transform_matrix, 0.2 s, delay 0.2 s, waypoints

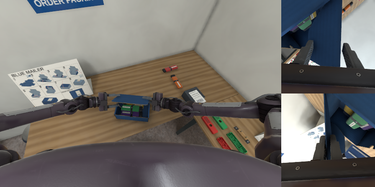R 467 -24 147, 40 84 -37, -72 4 -69, 8. L 455 152 152, 29 -88 -37, 72 -5 69, 59. Base. Head 0 57. Camera 124 1 756, 54 0 -84, 0 -100 0
right matrix: 0.566 -0.721 0.400 0.467 -0.540 0.042 0.841 -0.024 -0.623 -0.692 -0.365 0.147; gripper: 0.008
left matrix: 0.627 0.721 0.294 0.455 0.467 -0.046 -0.883 0.152 -0.623 0.691 -0.366 0.152; gripper: 0.059
base: 0.000 0.000 0.000
head: 0.001 1.002

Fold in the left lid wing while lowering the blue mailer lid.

right matrix: 0.632 -0.639 0.438 0.460 -0.542 0.039 0.839 -0.024 -0.554 -0.768 -0.322 0.138; gripper: 0.006
left matrix: 0.689 0.646 0.330 0.449 0.462 -0.039 -0.886 0.175 -0.559 0.763 -0.325 0.143
